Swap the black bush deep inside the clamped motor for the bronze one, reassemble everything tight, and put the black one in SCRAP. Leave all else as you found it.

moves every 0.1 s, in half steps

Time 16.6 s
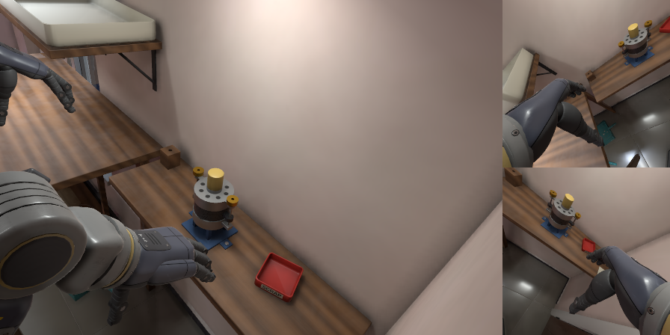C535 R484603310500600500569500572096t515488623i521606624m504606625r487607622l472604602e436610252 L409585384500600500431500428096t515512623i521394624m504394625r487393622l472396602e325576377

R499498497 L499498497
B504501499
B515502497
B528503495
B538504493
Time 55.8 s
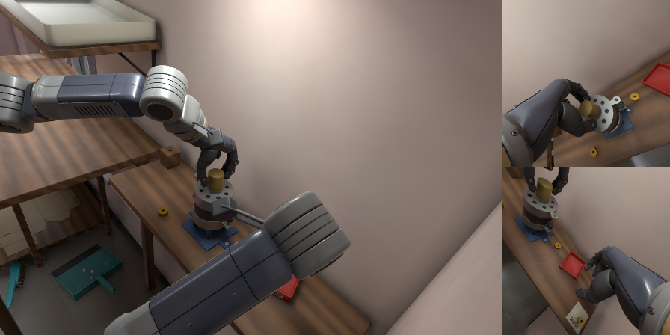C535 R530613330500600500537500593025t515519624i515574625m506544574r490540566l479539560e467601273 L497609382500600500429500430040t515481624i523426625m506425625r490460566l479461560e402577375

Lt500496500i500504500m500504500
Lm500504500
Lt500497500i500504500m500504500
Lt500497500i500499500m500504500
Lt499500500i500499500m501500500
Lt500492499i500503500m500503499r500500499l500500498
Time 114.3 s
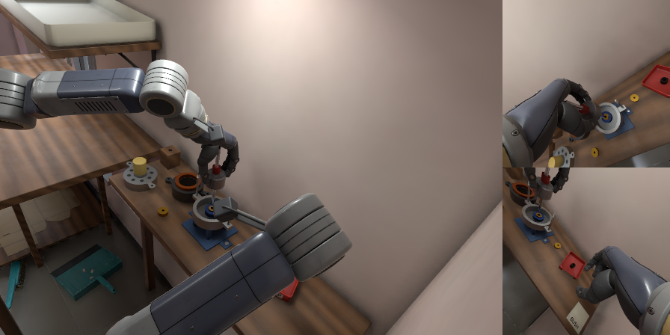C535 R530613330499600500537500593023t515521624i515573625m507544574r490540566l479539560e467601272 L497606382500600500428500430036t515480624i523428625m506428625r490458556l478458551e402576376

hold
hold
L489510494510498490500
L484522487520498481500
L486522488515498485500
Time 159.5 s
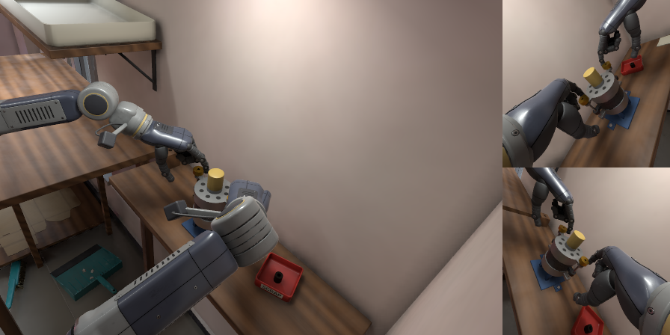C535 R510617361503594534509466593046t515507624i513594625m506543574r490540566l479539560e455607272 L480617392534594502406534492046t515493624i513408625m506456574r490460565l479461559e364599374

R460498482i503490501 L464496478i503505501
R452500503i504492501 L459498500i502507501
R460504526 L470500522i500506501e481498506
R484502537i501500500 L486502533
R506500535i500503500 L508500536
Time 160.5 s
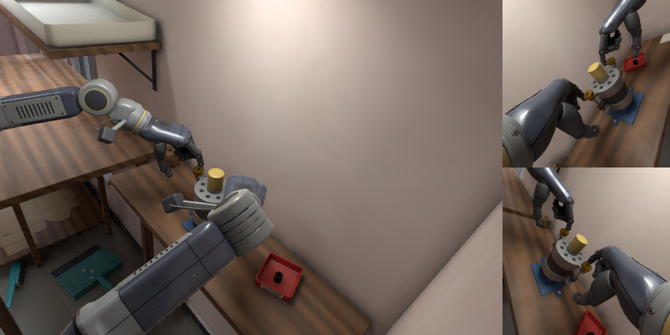C535 R509617364503594534508466594045t515507624i515591625m506543574r490540566l479539560e456606273 L479617395534594503406534492042t515493624i513415625m506456574r490460565l479461559e364597376

R494498458i499495500 L497496451i503495500
R477498460i500491501 L478496458
R460498481i502490501 L464496478i502504501
R452500503i504491501 L461496501i501505501
R459502525i504494500 L470500522i500505501
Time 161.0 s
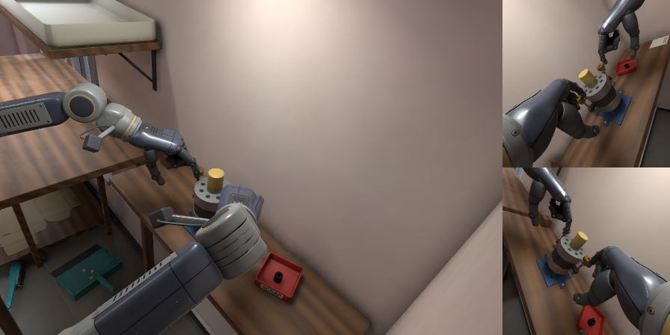C535 R505616357503594535510465593041t515507624i514584625m506543574r490540566l479539560e451609269 L475616388534594503406534493044t515493624i516411625m506456574r490460565l479461559e360601371

R481502538i502500500 L486502533i499504500
R506502535i500503500 L507502538i498503500
R521500528i499504500 L524502531i497500500
R531498510i499504500 L534498509
R533498493 L536498492i499494500
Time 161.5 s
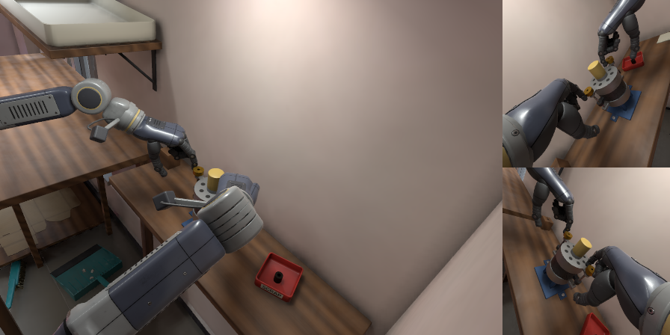C535 R505617366503594534508466594042t515507624i516586625m506543574r490540566l479539560e455606274 L475617396534594502406534492040t515493624i515419626m506456574r490460565l479461559e362598375

R520498488i499501500 L524498486i500493500
Li501493499
R498498495i499498500 Li502496499
Ri500497500
Ri500496500
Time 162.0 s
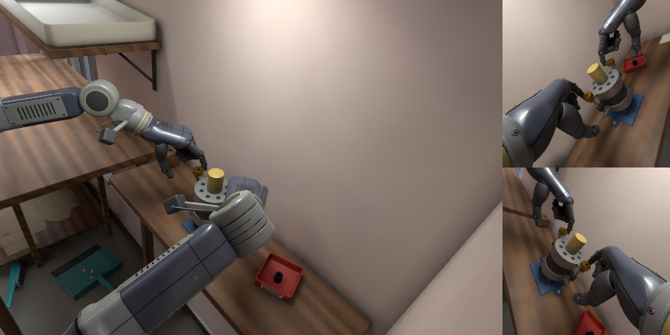C535 R509617365503594534509466594044t515507624i514589625m506543574r490540566l479539560e456606274 L479617395534594503406534492044t515493624i514411625m506456574r490460565l479461559e364598376

Li502500501
R498498495i501496500 L501496489
R502498480i501496500 L505496478i503501501
R503498465i501495500 L506498464i503502500
R493498459i501492501 L494498458i503504500e493508492
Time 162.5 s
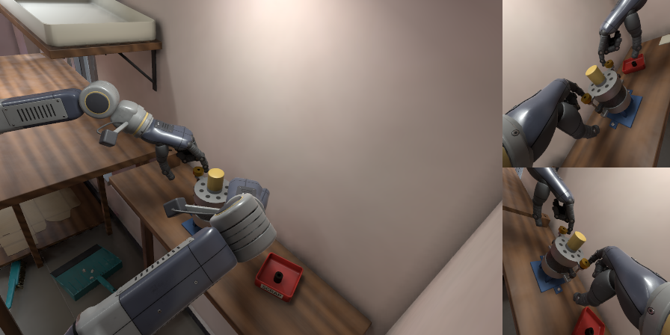C535 R510617363503594534509466594045t515507624i514592625m506543574r490540566l479539560e456606272 L480617394534594502406534492045t515493624i515410625m506456574r490460565l479461559e365598375

R476498464i502489501 L477498460
R460498482i503490501 L463498480i501507501
R454498504i504492501 L461498501i499505500
R468500526i502498500 L471500520i498501500
R488500534i500504500 L487500532i498499500
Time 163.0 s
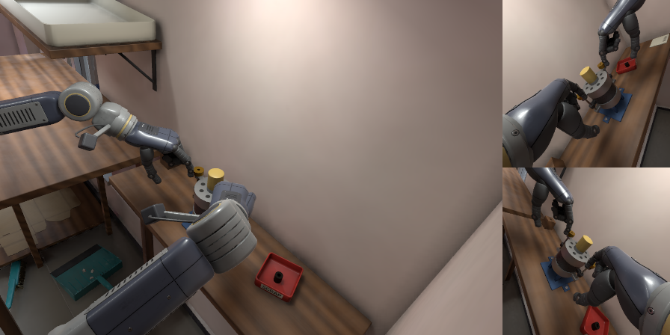C535 R503616360503594534509465593040t515507624i516581626m506543574r490540566l479539560e451609270 L473617390534594503406535492042t515493624i516416625m506456574r490460565l479461559e359601371

R507502533i499505500 L508500532i499498500
R520500525i499505500 L523500524
R529498509 L534500509i499494500
R536498492 L539500492i499492500
R528500474i499500500 L531500473i500491500
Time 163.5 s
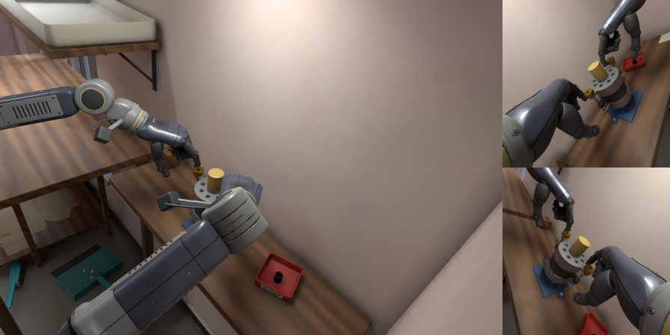C535 R508617366503594534508466594043t515507624i516589625m506543574r490540566l479539560e456606274 L478617396534594502406534492040t515493624i514418626m506456574r490460565l479461559e363598376

R515500460 L517498457i501491500
R494498458i500495500 L497496452i502496500
R477498462i501491500 L477496460i503501500
R460498481i503490501 L463498480i502504500
R454500504i504492501 L460500503i501504500
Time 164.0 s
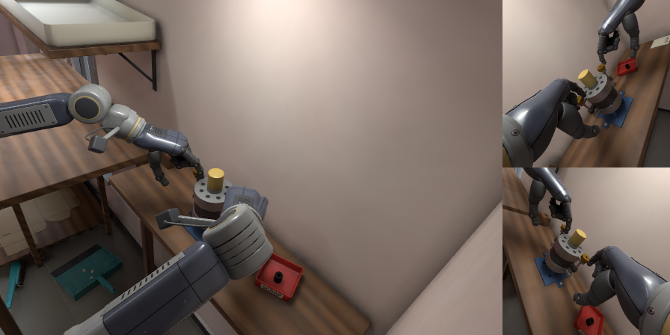C535 R508616357504594535510465593042t515507624i512586625m506543574r490540566l479539560e452608269 L477617388534594503406534493045t515493624i516410625m506456574r490460565l479461559e362601371

R460502526 L471500523i500504500e483498506
R482500536i501501500 L486500533i499503500
R506500535i500504500 L508500536i498502500
R521500528 L524500531i497500500
R531500510i499503500 L533500511i498496500
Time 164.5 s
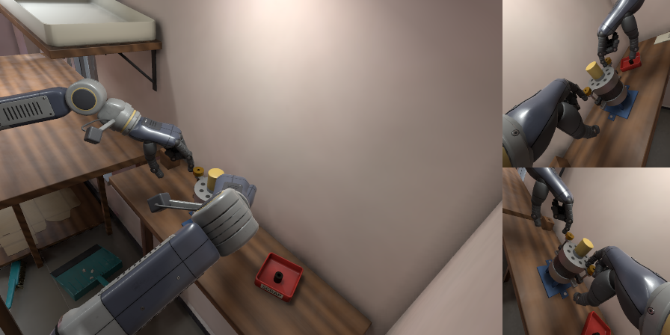C535 R504617365503594534509466594041t515507624i516585625m506543574r490540566l479539560e454607273 L474617394534594502406534493040t515493624i516420625m506456574r490460565l479461559e360599375

R533500493 L538500493i498493500
R522498489 L526498487i500493500
R508498490i499498500 L514498487i501492500
L514498487i502495500
Ri499498500 L519494490
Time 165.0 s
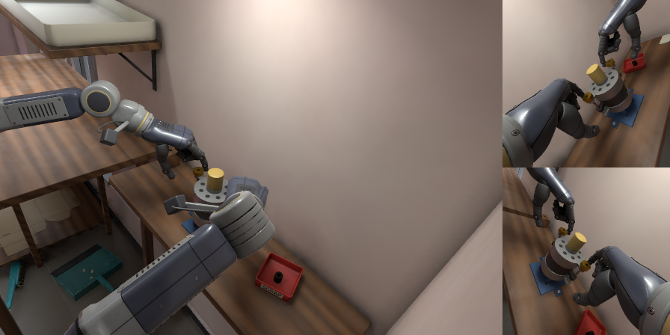C535 R509617365503594534509466594044t515507624i515589625m506543574r490540566l479539560e456606274 L481617395534594502406534492044t515493624i514411625m506456574r490460565l479461559e365597376

Ri500496500 L516472495i501501500
Ri500495500 L506454497i500503500
L494460503i500503500
Ri501495500 L486478508
Ri501494500 L489492508
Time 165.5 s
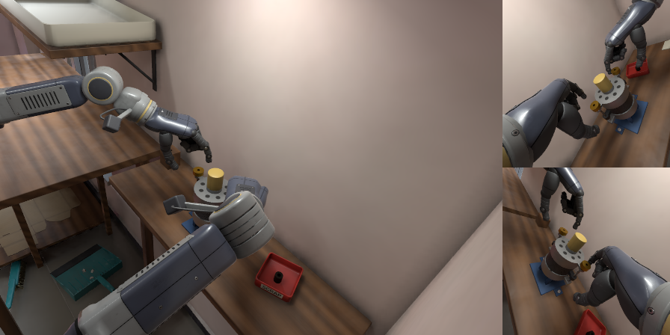C535 R509617365503594534509466594044t515507624i514589625m506543574r490540566l479539560e456606274 L482610395534594502406534493043t515493624i515413625m506456574r490460565l479461559e367594379

hold
Ri501494501
Ri501494501
Ri501493501
hold
hold
Ri501492500
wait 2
R500498479
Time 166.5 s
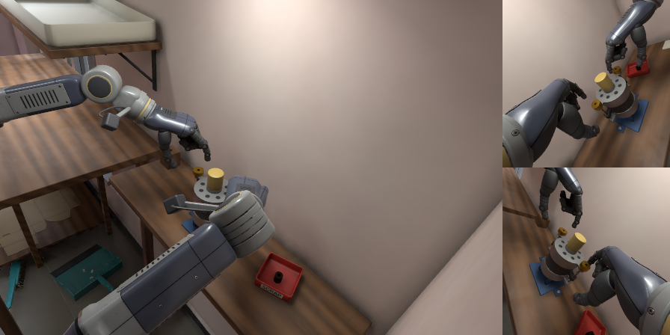C535 R510617365503594534509466593043t515507624i515587625m506543574r490540566l479539560e456606274 L481610396534594502406534493043t515493624i515414625m506456574r490460565l479461559e367594379

R501498464
R490498460i501489500
R474498465 L498496495
R461500483i503492500
R459502505i502497500
